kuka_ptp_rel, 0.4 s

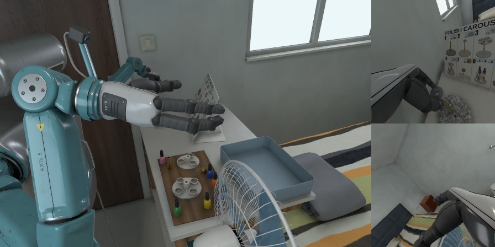R joints 85 39 -14 121 31 -108 116, 520 -299 641, 86 48 -18, 48 -87 -6, 96, tips 15 -12 123, 21 106 124, 4 106 125. L joints 7 61 50 69 43 -78 18, 348 775 225, 21 -13 -97, -50 -87 1, 19, tips 15 -23 124, 15 -70 126, 7 -45 63. Torso joints 317. Base. Camera 507 -663 805, 0 87 -50, 100 -3 -5

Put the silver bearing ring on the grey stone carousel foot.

L: PTP_REL {A1 0.64, A2 0.43, A3 -0.42, A4 -2.64, A5 0.38, A6 1.57, A7 -1.64}
L: GRIP(4.3)
